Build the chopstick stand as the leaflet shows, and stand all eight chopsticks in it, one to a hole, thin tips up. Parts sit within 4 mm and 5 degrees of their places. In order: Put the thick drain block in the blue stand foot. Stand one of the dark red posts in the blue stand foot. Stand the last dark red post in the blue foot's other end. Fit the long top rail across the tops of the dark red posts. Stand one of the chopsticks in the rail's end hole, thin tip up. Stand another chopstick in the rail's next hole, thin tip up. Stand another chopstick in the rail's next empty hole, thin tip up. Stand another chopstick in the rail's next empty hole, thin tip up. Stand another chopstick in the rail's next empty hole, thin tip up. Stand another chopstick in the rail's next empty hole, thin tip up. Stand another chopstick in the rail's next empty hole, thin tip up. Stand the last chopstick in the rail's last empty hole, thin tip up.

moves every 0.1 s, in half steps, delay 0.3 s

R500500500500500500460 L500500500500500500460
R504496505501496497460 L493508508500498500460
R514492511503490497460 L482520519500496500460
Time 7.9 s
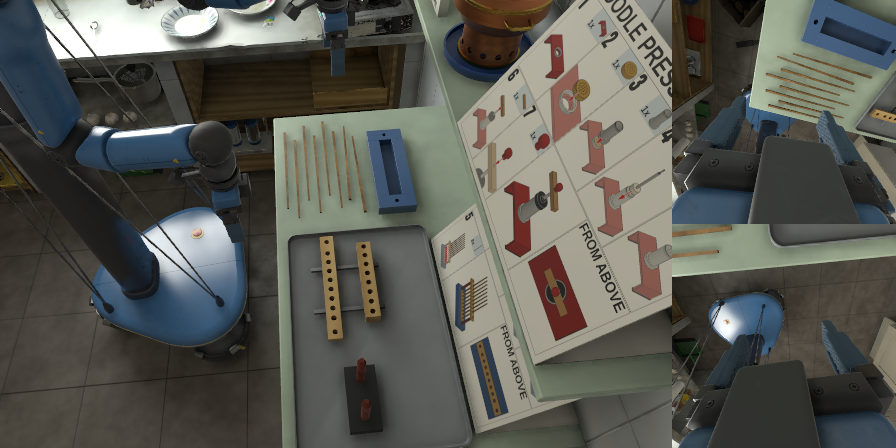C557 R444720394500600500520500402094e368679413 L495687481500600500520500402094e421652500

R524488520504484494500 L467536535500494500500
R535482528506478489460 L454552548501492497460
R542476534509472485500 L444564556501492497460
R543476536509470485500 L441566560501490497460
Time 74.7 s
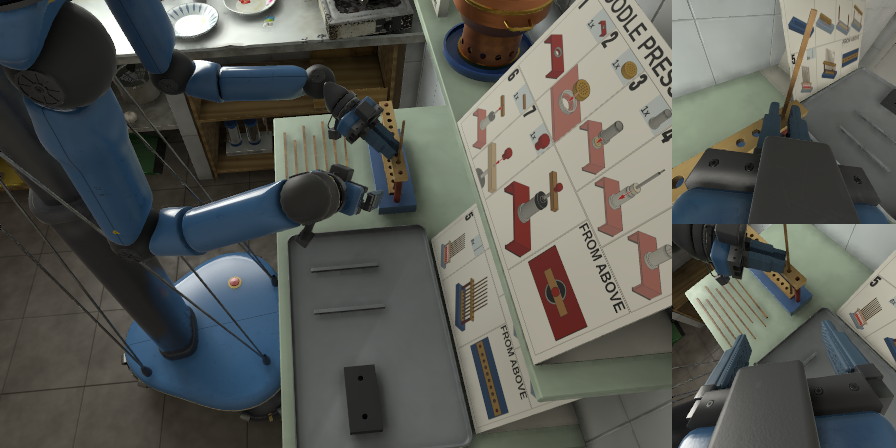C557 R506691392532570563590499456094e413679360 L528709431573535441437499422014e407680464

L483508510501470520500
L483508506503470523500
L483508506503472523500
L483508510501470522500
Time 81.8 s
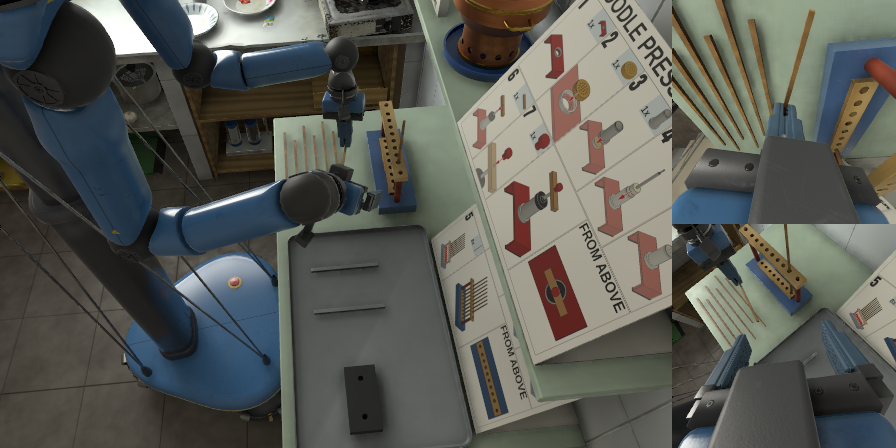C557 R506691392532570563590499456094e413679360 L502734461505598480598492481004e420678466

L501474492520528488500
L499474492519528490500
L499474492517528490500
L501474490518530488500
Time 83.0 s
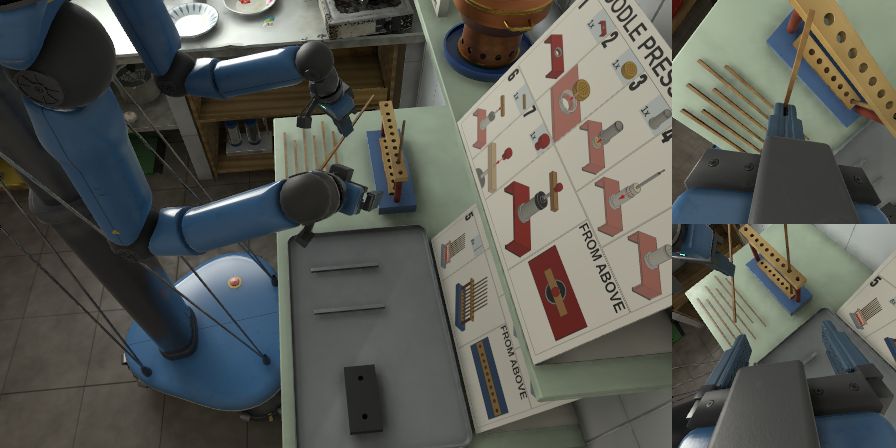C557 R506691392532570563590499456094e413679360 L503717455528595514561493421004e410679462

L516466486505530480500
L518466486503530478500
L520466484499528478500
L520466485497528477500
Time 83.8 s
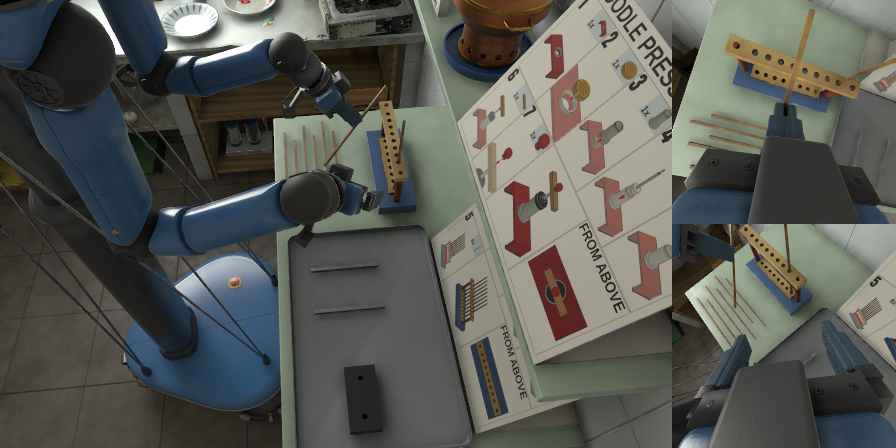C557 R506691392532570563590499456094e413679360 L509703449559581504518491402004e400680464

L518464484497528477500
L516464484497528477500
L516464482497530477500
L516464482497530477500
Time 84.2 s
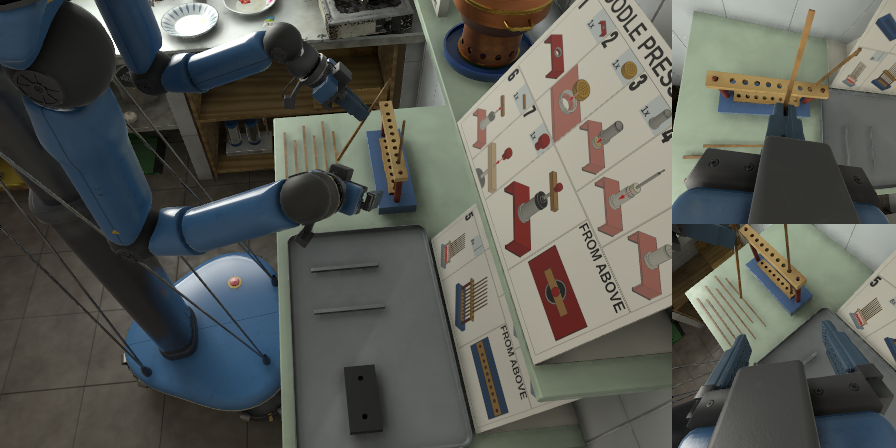C557 R506691392532570563590499456094e413679360 L513695445570570488494488401004e397680464

L516464484497528477500
L516464484497528477500
L515464482497530479500
L515464482499530480500
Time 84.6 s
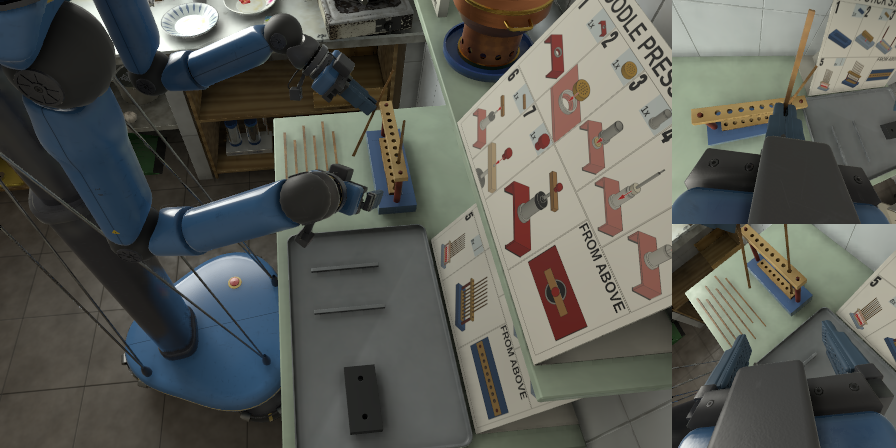C557 R506691392532570563590499456094e413679360 L517687441576557470470489405004e397680464

L516466484499528480500
L522470485498524482500
L532478488498520484500
L538490491
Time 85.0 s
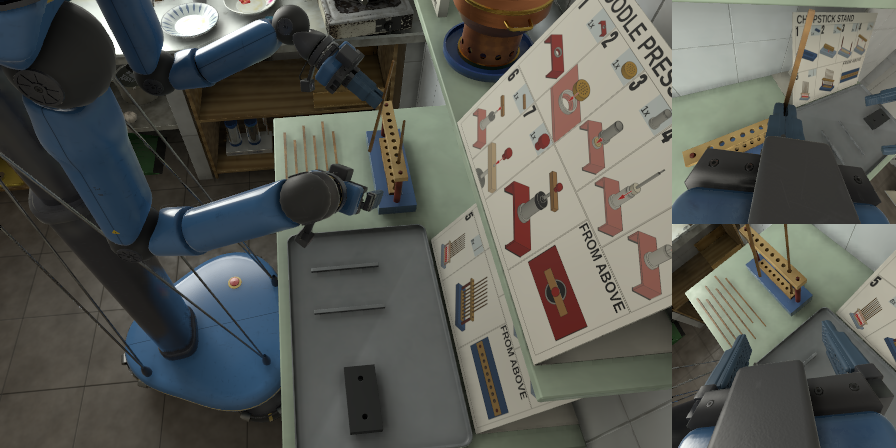C557 R506691392532570563590499456094e413679360 L520679438576544452449494414004e400680464

L539502495498504498500
L525510495
L510514499
L500514500
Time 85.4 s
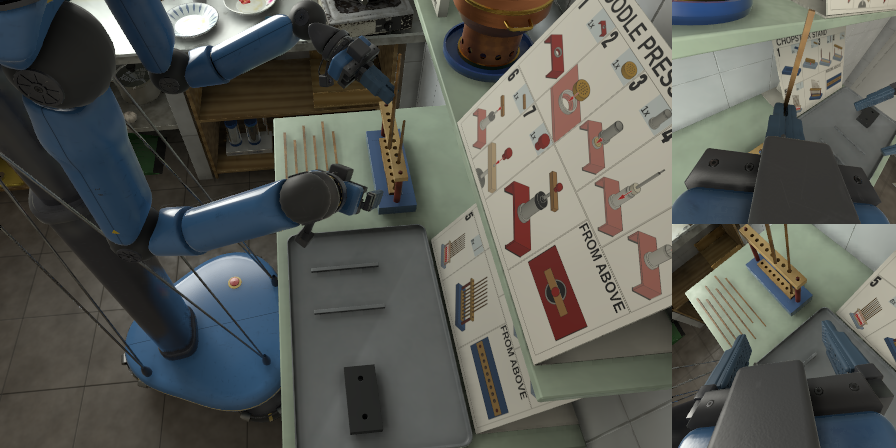C557 R506691392532570563590499455094e413679360 L527674435573534440437500423004e409679465

L498510500
L498504500
hold
hold
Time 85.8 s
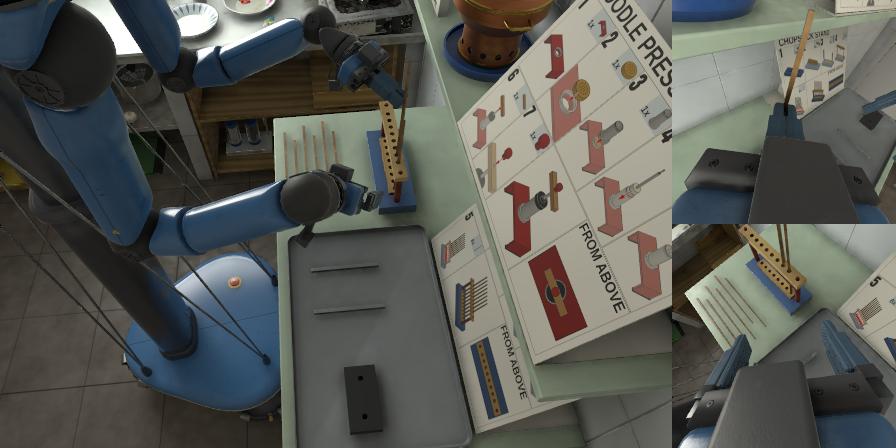C557 R506691392532570563590499456094e413679360 L531677434572534440436500423004e411679465

L500502502
L498504502
L498506502
L500506500
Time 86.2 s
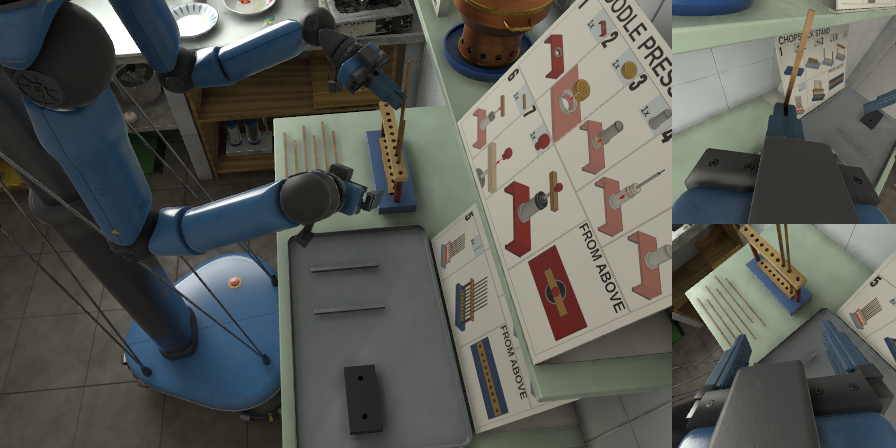C557 R506691392532570563590499456094e413679360 L530677434572534440436500423004e411679465

L500506500
L500506500
hold
hold
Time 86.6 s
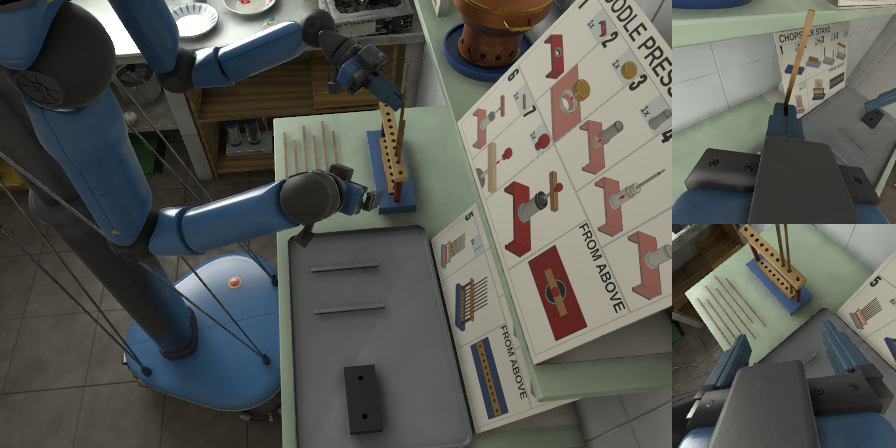C557 R506691392532570563590499456094e413679360 L530679435572534440436500423004e411679465

hold
L500518500
L500538500
L498550500
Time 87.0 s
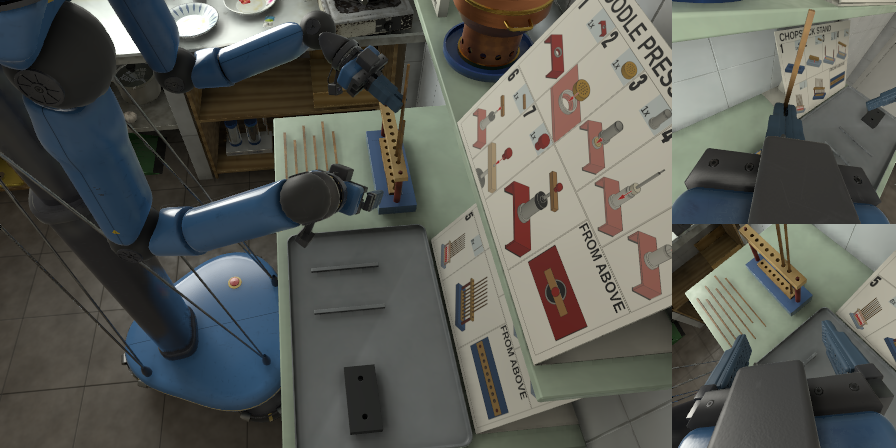C557 R506691392532570563590499456094e413679360 L530680435572534440436500423004e410679465

L498556500
L500560500
L500558500
L498548502
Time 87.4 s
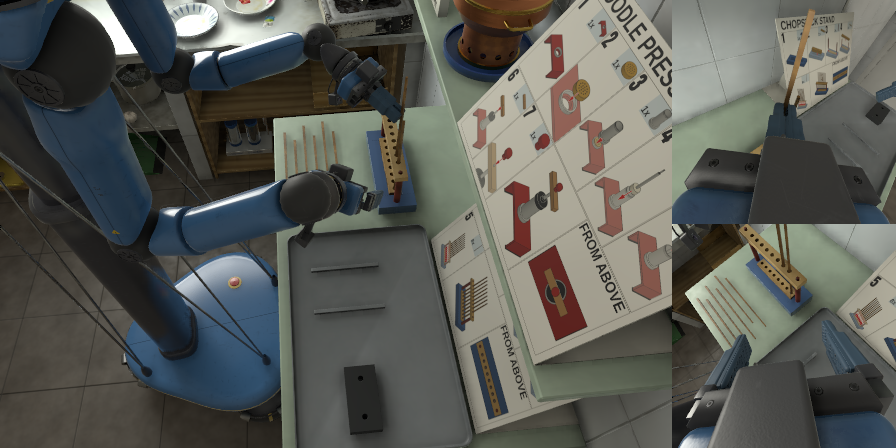C557 R506691392532570563590499456094e413679360 L530688435572534440436499423004e409679465

L498536502
L500522500
L500510500
L498506500
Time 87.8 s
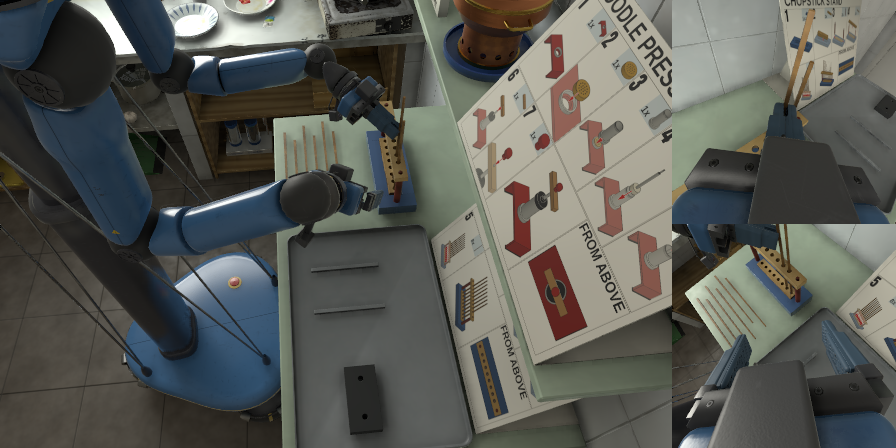C557 R506691392532570563590499456094e413679360 L530700435572534440436500423004e408680465

L498506500
L500504500
hold
hold
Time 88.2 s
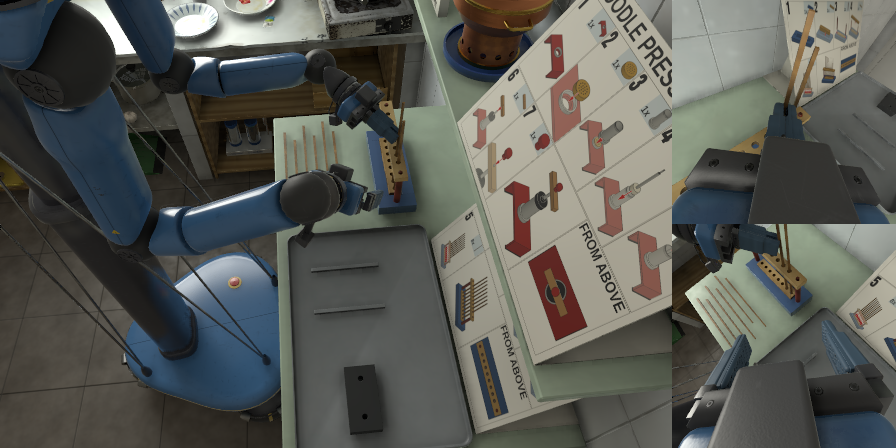C557 R506691392532570563590499456094e413679360 L530702435572534440436500423004e408680465

hold
L500512500
L500526500
L500530500
L500524500500500500510
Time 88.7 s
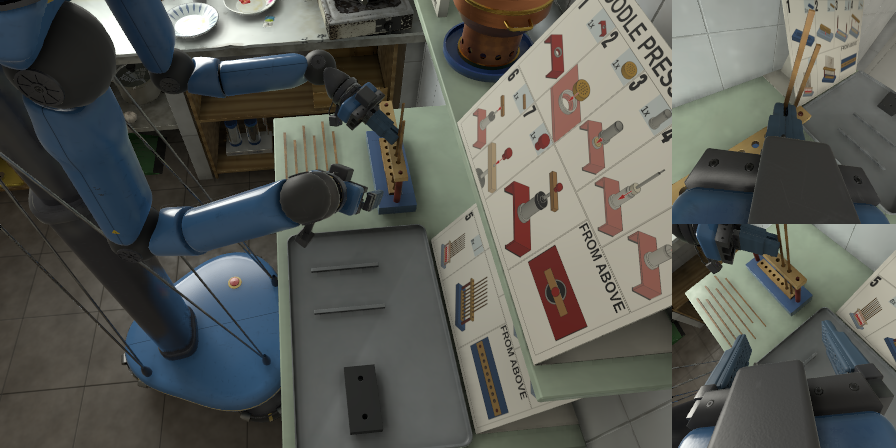C557 R506691392532570563590499456094e413679360 L530703435572534440436500423004e408680465

L500514500
hold
hold
hold
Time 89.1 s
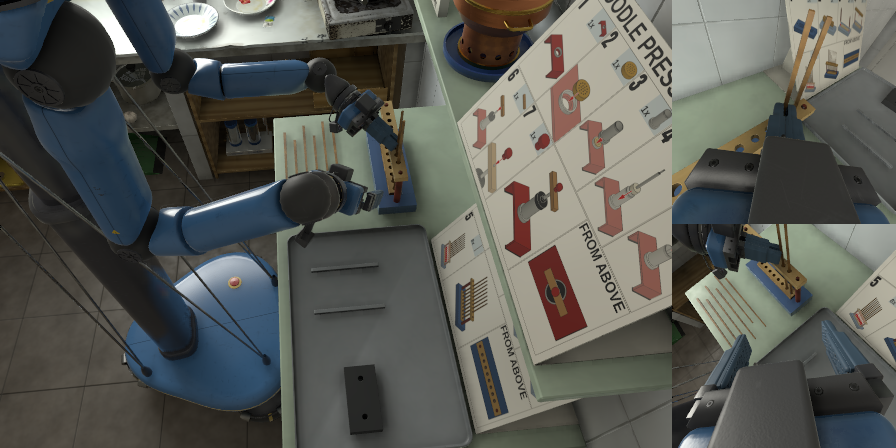C557 R506691392532570563590499456094e413679360 L530709435572534440436499423004e408680465

hold
hold
hold
hold
